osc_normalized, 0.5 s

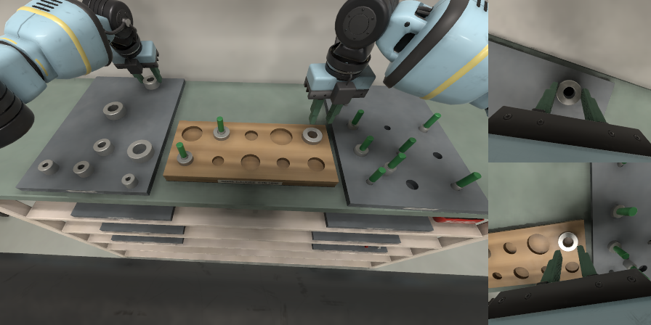R 548 -159 98, 2 0 -100, 9 -100 0, 30. L 753 323 47, 34 3 -94, 10 -99 0, 45. Base. Head 3 56. Camera 185 4 438, 56 2 -83, 4 -100 0

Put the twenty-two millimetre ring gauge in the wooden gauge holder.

[-0.186, -0.319, 0.077, 0.009, 0.013, -0.079, 0.45, -0.166, -0.187, 0.208, -0.001, 0.003, -0.050, 0.36, 0.000, 0.000, 0.000, 0.000, 0.000]
